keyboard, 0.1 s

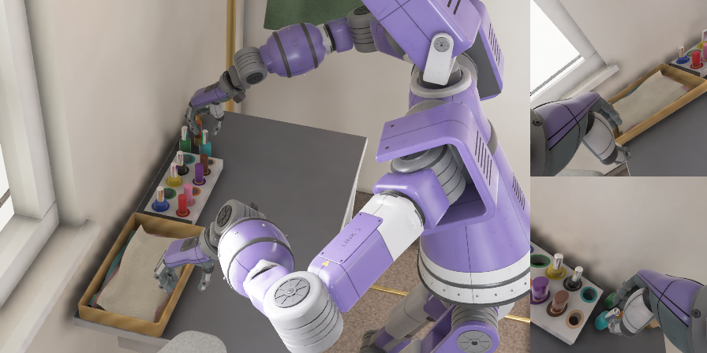R -96 1198 1650, 0 100 0, -97 0 25, 27, tips 15 26 124, 24 68 126, 7 68 126, -10 40 66. L -100 1162 1100, 0 100 1, 97 1 -25, 42, tips 15 -18 124, 21 -75 125, 4 -75 125, -12 -76 122. Base. Camera 1281, 3 63 78, 100 -4 0

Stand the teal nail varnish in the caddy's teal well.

R> f3
